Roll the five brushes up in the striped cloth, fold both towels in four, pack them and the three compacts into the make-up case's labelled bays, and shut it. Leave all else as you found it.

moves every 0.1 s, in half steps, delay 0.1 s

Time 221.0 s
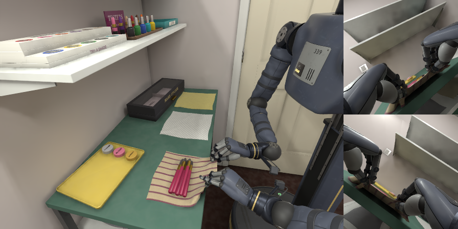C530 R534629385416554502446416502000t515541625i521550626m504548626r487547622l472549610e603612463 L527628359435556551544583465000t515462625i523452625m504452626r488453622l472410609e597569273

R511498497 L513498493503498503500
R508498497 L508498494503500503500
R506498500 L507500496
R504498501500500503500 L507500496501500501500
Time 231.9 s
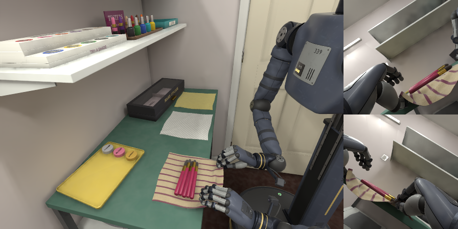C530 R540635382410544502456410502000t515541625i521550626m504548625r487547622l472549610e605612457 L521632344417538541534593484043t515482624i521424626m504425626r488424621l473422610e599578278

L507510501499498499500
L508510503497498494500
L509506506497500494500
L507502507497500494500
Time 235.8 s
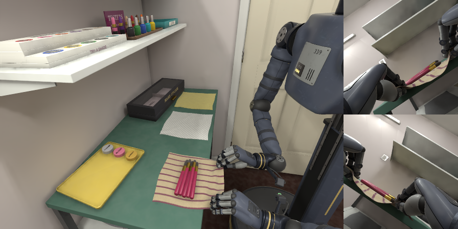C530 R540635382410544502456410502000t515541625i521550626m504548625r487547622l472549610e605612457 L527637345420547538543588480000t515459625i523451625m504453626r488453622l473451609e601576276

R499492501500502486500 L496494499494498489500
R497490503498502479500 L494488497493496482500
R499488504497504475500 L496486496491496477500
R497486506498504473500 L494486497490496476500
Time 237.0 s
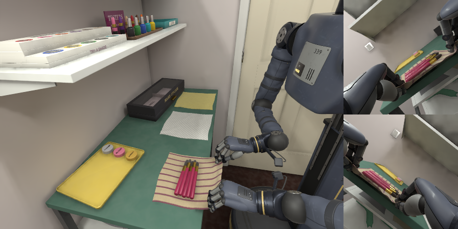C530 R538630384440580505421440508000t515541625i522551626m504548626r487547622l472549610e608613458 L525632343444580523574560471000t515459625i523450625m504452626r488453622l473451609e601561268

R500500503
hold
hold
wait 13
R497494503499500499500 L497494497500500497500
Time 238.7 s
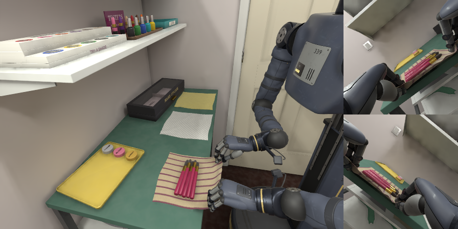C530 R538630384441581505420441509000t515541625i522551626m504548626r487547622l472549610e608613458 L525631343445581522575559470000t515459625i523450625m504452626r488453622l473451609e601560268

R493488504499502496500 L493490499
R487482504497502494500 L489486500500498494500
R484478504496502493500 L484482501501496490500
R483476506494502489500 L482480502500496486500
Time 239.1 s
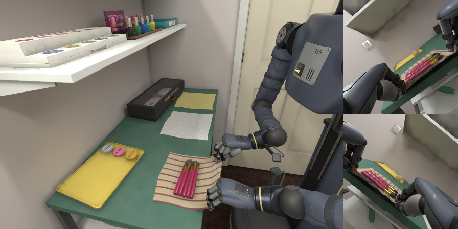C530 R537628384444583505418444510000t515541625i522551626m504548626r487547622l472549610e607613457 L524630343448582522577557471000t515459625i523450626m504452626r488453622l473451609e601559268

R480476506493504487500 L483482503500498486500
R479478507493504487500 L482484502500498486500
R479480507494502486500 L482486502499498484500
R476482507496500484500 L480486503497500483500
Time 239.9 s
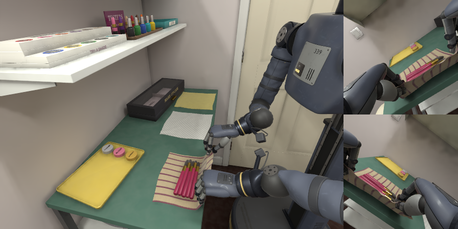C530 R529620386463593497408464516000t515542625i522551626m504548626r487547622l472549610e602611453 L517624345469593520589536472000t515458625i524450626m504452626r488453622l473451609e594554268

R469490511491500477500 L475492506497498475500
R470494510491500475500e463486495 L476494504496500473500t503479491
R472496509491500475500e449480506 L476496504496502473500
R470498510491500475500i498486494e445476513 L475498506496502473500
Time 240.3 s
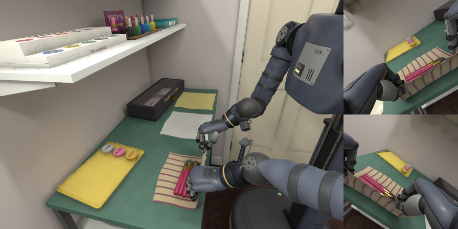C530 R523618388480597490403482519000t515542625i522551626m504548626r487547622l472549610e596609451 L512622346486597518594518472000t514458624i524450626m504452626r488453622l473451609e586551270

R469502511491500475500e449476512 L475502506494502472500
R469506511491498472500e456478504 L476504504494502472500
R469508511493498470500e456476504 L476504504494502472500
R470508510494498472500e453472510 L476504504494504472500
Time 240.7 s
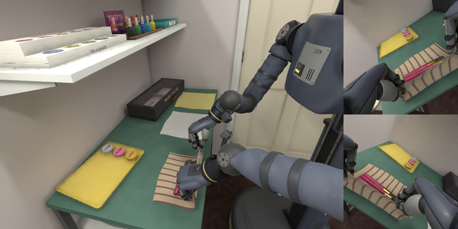C530 R518619389499599483402502518000t515543624i521552626m504549626r487547622l472549610e585605453 L508622347506599514595498470000t514458624i524450626m504452626r488453622l473451609e577548274

R470510510493498473500e452468514 L476506504494504472500
R470512510493500473500e453468516 L477508506493504473500
R470512510494500475500e456468513 L477510506493502473500
R473516510494500475500e458468512 L477510506491502475500
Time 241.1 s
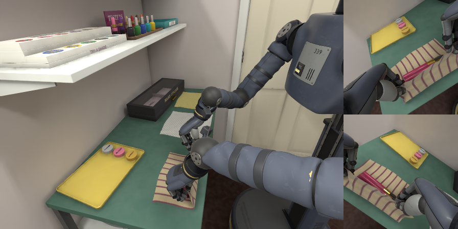C530 R512620391519596478404523516000t515543624i521552626m504549626r487547622l472549610e575598455 L503624348527596510592477468000t514457624i524450626m504452626r488453622l473451609e566546281

R475518509494498475500e460466512 L479512504493502476500
R476520510496498476500e465466507 L480514506493504476500
R476522510497500477500e473472499 L482514504493504479500
R479524510497500480500 L482516504494502480500
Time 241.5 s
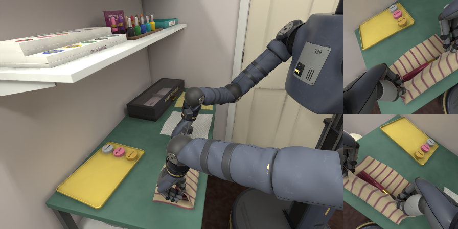C530 R507624392538589474411543513000t515543624i521552626m504549626r487547622l472549610e566590457 L499626350546589503584457468000t514457624i524450626m504452626r488453622l473451609e555548293

R480524509497498483500 L483514503494502483500
R484524507497498486500 L487514501496502487500
R486520506497498489500 L490512501496502490500
R492516506499500493500 L493510501497502492500
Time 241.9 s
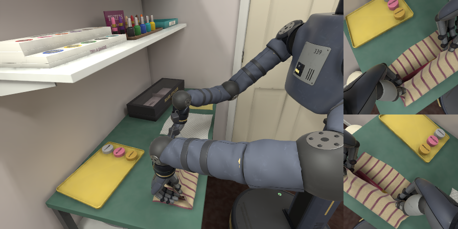C530 R504628393548583472416553511000t515543624i521552626m504549626r487547622l472549610e563587455 L496629350555583500579447469000t514457624i524450626m504452626r488453622l473451609e551550299

R494512506500500494500e492488503 L496506501
Re492490506 L500504500500500497500
R499504504
hold
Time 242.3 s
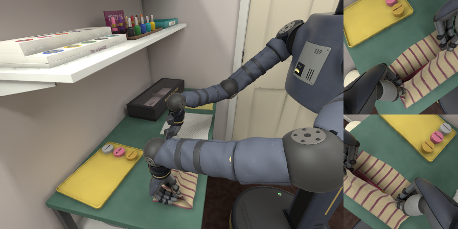C530 R503630393553580472418557510000t515543624i521552626m504549626r487547622l472549610e561585454 L496630351559580498576443469000t514457624i524450626m504452626r488453622l473451609e549551303

hold
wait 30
L499498499
R499502504t502512495i499492497m500498498r499506501l498505501 Lt502491497i497503499m500497500r499491502l497492502
Rt500492500i500509501m499514500r499514502l497516502 L497496500t500520503i499479503m499472503r498469504l494475503
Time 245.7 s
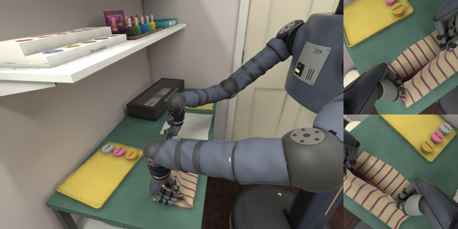C530 R503630393552580472418557510000t515543624i521552626m504549626r487547622l472549610e562585454 L496630351559580498576443469000t514457624i524450626m504452626r488453622l473451609e549551303

R497502503t500475501i500522500m500523501r498528501l499528500 L497496500t501545501i499456501m500455501r497452501l497458499
R496502504t500471500i499522499m500526499r500523500l501523499 L496496501t501549500i500455499m501455498r499458498l501462495
R494500503r501514499 L496498504i501461496r502475496
R492500503i500509498m500509498r502508499l502508499 L494504503i499466494m501488497r503489497l502487495
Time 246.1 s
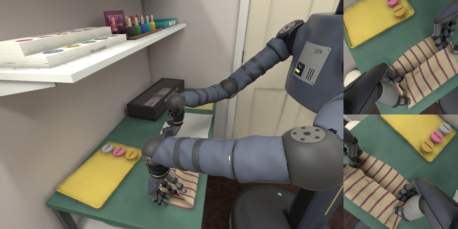C530 R503630394552580472418557510029t515525625i521569627m504569627r486570623l471573611e561585454 L495628351559581499576444468057t515492627i522429629m503412628r485410624l468413610e549551303

R489500503t500497500i500504500r501505499 L493502504t500504499i499484495l503494498
R489498503500500503500 L489498506500500503500i499494498m500495500r502493499l502496498
R487498504501500504500 L487496507i500499499r501492499l502498499
R486498506501500504500 L484494507501500504500m500495500r500493499l500498499e496494507
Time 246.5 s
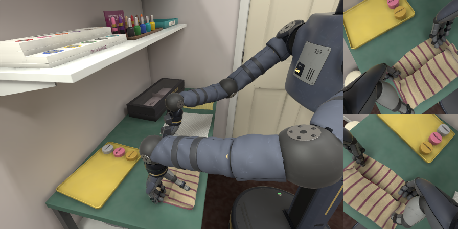C530 R501630394552581472418556510048t515515624i521578626m504578625r487578622l472581610e561584454 L493628351559581498577444469091t515507625i521401626m504402625r488403622l472401605e548551304

R486496506501502504500 L484494507503500506500r500495499e496492504
R489492506501502507500 L489490506501498507500m500500499r500499500
R492486506503502511500 L496484504500498511500m500502500r500502500
R494482506503502514500 L499480504500498514500r499503500
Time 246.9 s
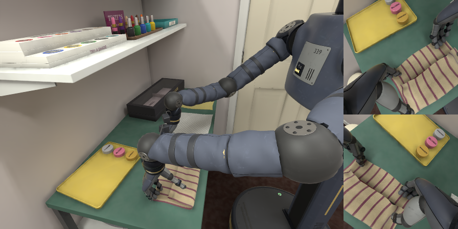C530 R497629396548583473416553511048t515515624i521578626m504578625r487579622l472581610e560583454 L490627353555583499579447469091t515507625i521404627m504398625r488396621l472400605e547549305

R494482509503502511500 L499480504501498513500
R493484507503502511500 L497482506501498513500
R492486506504502513500 L499482504500498514500
R497488506503502514500 L509486508500500514500
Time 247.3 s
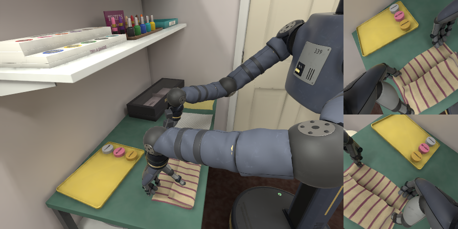C530 R496625397540588474412544514048t515515624i521578626m504578625r487579622l472581610e560584457 L489623353547588500584455470090t515507625i521404627m504400625r487399621l472401605e549547301

R500490508503504517500 L518490510500500517500
R503490508504504518500 L524492513502500521500
R503490508506504520500 L524490513502500521500
R503492508504504518500 L523492511503500520500
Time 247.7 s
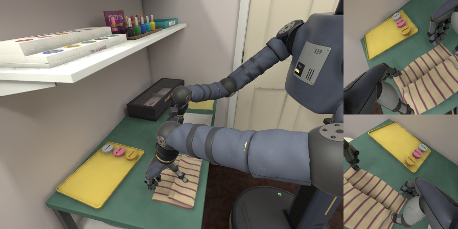C530 R495623399528593476407533517048t515515624i521578626m504578625r487579622l472581610e562586461 L491621356535594501589467470090t515507625i521404627m504400625r487399621l472401605e553545295

R501492507504502518500 L523492511503500520500
R503492508504502518500 L523494511500500520500e518490476
R504492507504504518500 L523494511500500520500e515494482
R504496507503504517500 L523498511500500517500
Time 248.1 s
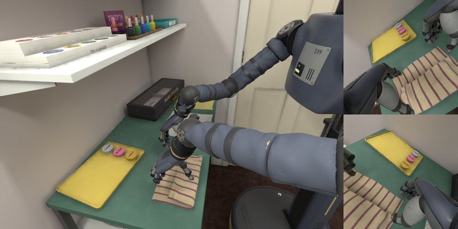C530 R495621400515597479404519520048t515515624i521578626m504578625r487579622l472581610e565589464 L496619358520598502593481469090t515507625i521404627m504400625r487399621l472401605e557544289

R503498506503502514500 L523506508499500513500
R504504504503502511500 L521510507499500513500
R501504504503502511500 L520510508497500514500
R503504506503502511500 L520510508497500514500
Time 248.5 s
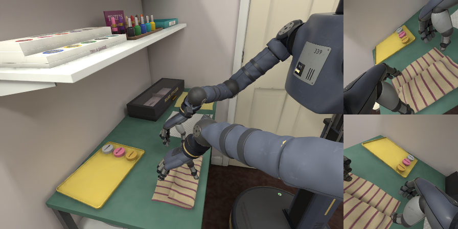C530 R495621402502598481403507523048t515515624i521578626m504578625r487579622l472581610e568591467 L500620360507600501595493470090t515507625i521404627m504400625r487399621l472401605e561546286

R504502504503502511500 L518508507499500513500
L511506506
R503500500 L504502501500500503500
R500500500 L500500500
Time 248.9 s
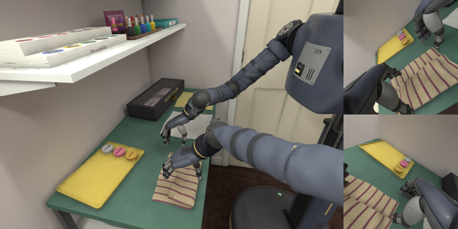C530 R495622403496598483403500524048t515515624i521578626m504578625r487579622l472581610e570592468 L503622361500600500595500470090t515507625i521404627m504400625r487399621l472401605e562548285

hold
Lt500496500m500504500r500505500l500503501
L501502504i500497498m500505500
L501506507t500496500
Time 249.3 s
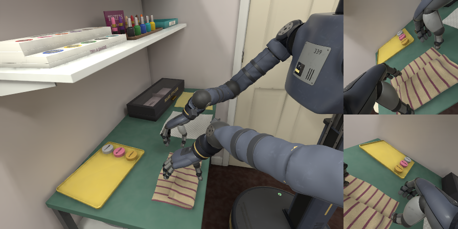C530 R495622403496598483403500524048t515515624i521578626m504578625r487579622l472581610e570592468 L503622361500600500595500470089t515506625i521404627m504400625r487400621l472402605e562548285

L503510508500498500500
L504508507
L504508507
L504508507t500497500i500493498m500501500
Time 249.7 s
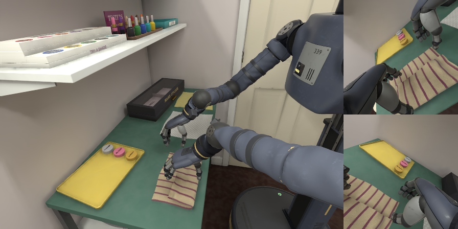C530 R495622403496598483403500524048t515515624i521578626m504578625r487579622l472581610e570592468 L504623363500600500596500470083t515502625i521405627m504404625r487404621l473407608e562549286

L503508508t500491501i500496499m500503500
L503508508500498500500t500500499i501496498m499500500
L503508508t500503500m500499500
L503508506
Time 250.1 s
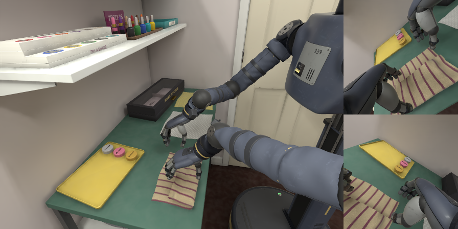C530 R495622403496598483403500524048t515515624i521578626m504578625r487579622l472581610e570592468 L504625364500600500596500471077t515497625i521403627m504406625r487404621l473407608e561551288

L501510504t500502500
L503512503i500496498
L503512503i500495498
L501512501t500494501i500496499m500502500
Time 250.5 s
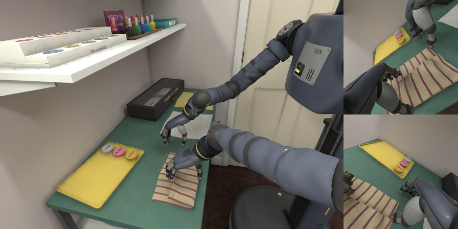C530 R495622403496598483403500524048t515515624i521578626m504578625r487579622l472581610e570592468 L505627365500600500596500471082t515501625i521405627m504405625r487404621l473407608e560552288

L501510501t500485501i499500500m500505500
L501510501t500501500i500497498m499500500e496500504
L501512501i500497498m500498500
L501512501
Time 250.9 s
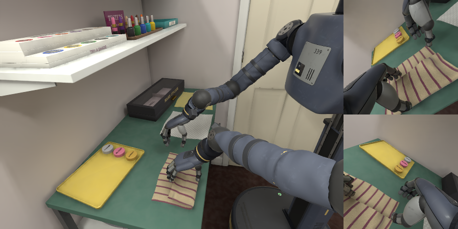C530 R495622403496598483403500524048t515515624i521578626m504578625r487579622l472581610e570592468 L505630366500600500596500471071t515492626i520405627m504408625r487404621l473407608e560553289

L501510501t500504499
L500510500
L501510499i500495498
L501510499t500493501i500496499m500503500r500503501l499498499
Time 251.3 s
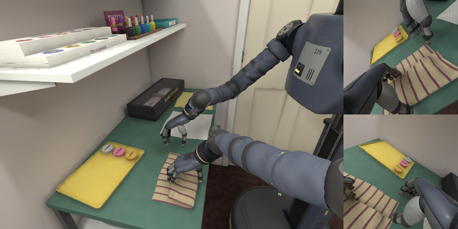C530 R495622403496598483403500524048t515515624i521578626m504578625r487579622l472581610e570592468 L505632366500600500596500471082t515501624i521405627m504405625r487404621l473407608e560554290

L500510500t500484501i501500500m500505500
L501510501t500501500i501497498m500499500r500500501l499497499
Li500497498m500498500r500498500
Li500495498
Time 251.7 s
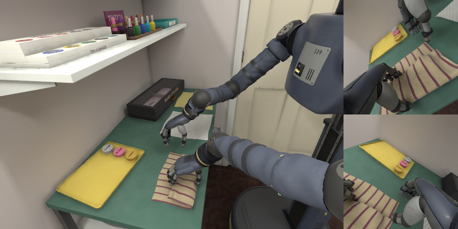C530 R495622403496598483403500524048t515515624i521578626m504578625r487579622l472581610e570592468 L505634366500600500596500471071t515492625i521406627m504407625r487406622l473408608e560556290

Ll500498499
hold
Lt500497500i500498498m500504500r500505500l500503501
Lt500489500i500491498m500512500r500511500l500510502
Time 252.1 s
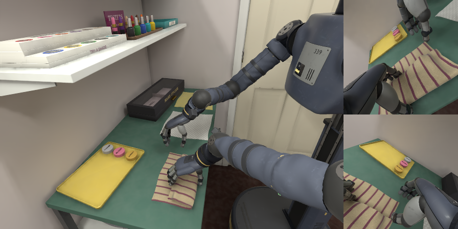C530 R495622403496598483403500524048t515515624i521578626m504578625r487579622l472581610e570592468 L505635366500600500596500471081t515501625i521405627m504405625r487404622l473405607e560556290

L503500500t500489500m500512500r500511500l500513502
L504500499t500489500m500512500r500511500l500511500
L506500497t500490500r500510500
L506500497t500491500m500505500r500505500l499500499
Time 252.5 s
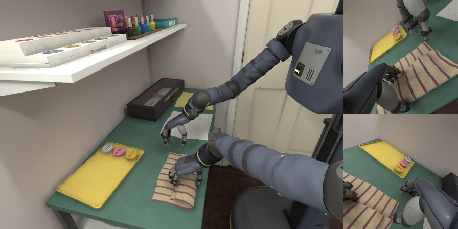C530 R495622403496598483403500524048t515515624i521578626m504578625r487579622l472581610e570592468 L506635366500600500596500471069t515490625i521396625m504417626r487417622l473421610e561556290

L504500499t500497500m500505500r500504500l499500500
L504500499t500498500m500505500
L506502500t500497500
L506502500
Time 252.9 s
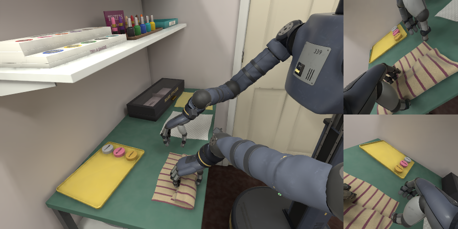C530 R495622403496598483403500524048t515515624i521578626m504578625r487579622l472581610e570592468 L507634365500600500596500471065t515487625i521396625m504419626r487422622l472421609e561556289

L504500499
L506500497
L506500497
L506502497
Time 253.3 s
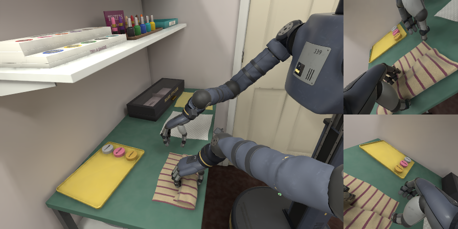C530 R495622403496598483403500524048t515515624i521578626m504578625r487579622l472581610e570592468 L508635365500600500596500471064t515487625i521396625m504420626r487422622l472421609e561556289

L504502499m500502499
L503500500
Li500504501r500493500l501492500
Lt500490498i500508502m500505499
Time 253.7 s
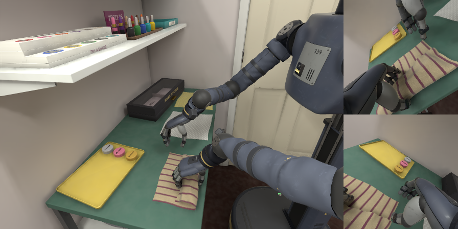C530 R495622403496598483403500524048t515515624i521578626m504578625r487579622l472581610e570592468 L508635365500600500596500471064t516487625i521396625m504419626r487422622l472421609e562556288

Lt501482497i500512503m500507499
Lt501480496i500510502m500508498
Lt500486498i500506501r500501500l500501500
Lt500494499i500499499m501508498
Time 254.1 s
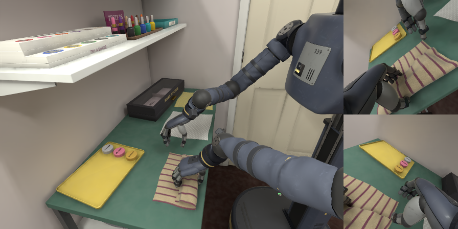C530 R496622403496598483403500524048t515515624i521578626m504578625r487579622l472581610e570592468 L509634365500600500596500471052t516480624i521409628m503418626r487416622l473413609e562556288

Lt499499500i500495498m501508499l500502500
Li500495499
hold
Lt499496500m500507499
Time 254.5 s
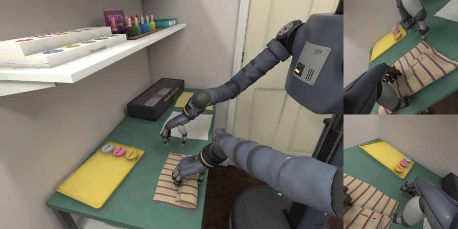C530 R495622403496598483403500524048t515515624i521578626m504578625r487579622l472581610e570593468 L508634365500600500596500471055t516482624i521404626m504419626r487417622l473415609e562556288

Lt499494499i500502500m500507499
Lt499492499m500508499
Lt500491499i500503500
Lt500490499
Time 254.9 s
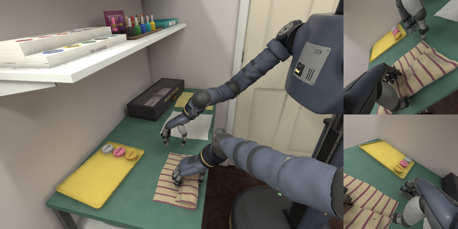C530 R495622403496598483403500524048t515515624i521578626m504578625r487579622l472581610e570593468 L508635365500600500596500471055t516482624i521406627m504419626r487417622l473416609e562556288

Lt500489498i500502500m501509498r500501500
Lt500488498i500503500
Lt500487497m501510498
Lt500486497i500503500m500511498l500501500
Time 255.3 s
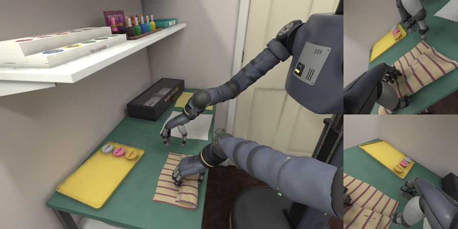C530 R495622403496598483403500524048t515515624i521578626m504578625r487579622l472581610e570592468 L508634365500600500596500471052t517480624i521408627m504418626r487417622l473416609e562556288

Lm500512498r500501500
Lt499491499i500499500m500511498
Lt499498501i500495500m501510499
hold
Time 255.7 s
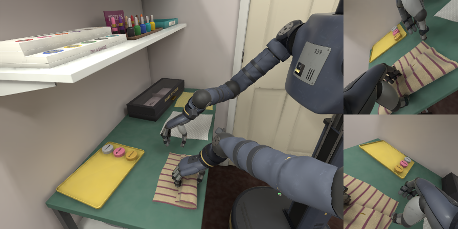C530 R495622403496598483403500524048t515515624i521578626m504578625r487579622l472581610e570592468 L508634365500600500596500471050t517478623i521410627m503418626r487418622l473417609e562556288

Lt499497500i500498500r500501500l500501500
Lt499493499
Lt499491498i500502500
Lt499490498m500509498
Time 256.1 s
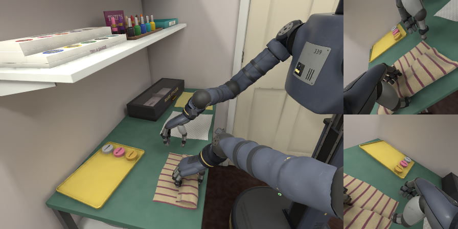C530 R495622403496598483403500524048t515515624i521578626m504578625r487579622l472581610e570593468 L508635365500600500596500471054t517482625i521407627m504420626r487419622l473418609e562556288

Lt499489498i500502500
Lt499488498i500502500
Lt499487498i500502500m501510498
Lt499486497i500502500
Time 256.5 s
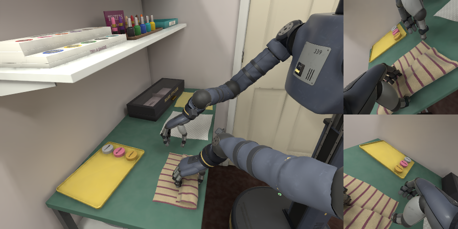C530 R495622403496598483403500524048t515515624i521578626m504578625r487579622l472581610e570592468 L509635365500600500596500471052t517481624i521409627m503419626r487419622l473418609e562556288

Lt500485497i500502500
Lt500484497i500503501m500512498
Lt500484496i500503500
Lt500483496i500503500m501513497
